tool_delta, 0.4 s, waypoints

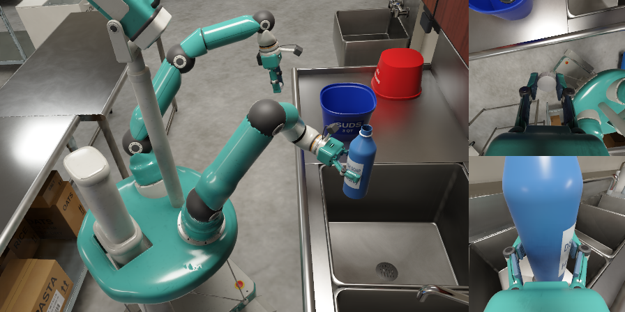R 294 820 784, 74 13 -66, -66 -1 -75, 68. L 82 752 1154, 18 98 -7, -30 -2 -95, 32. Camera 1902, -7 68 73, 100 10 0

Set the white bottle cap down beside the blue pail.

R489623525450499508491 L559494605496506517468
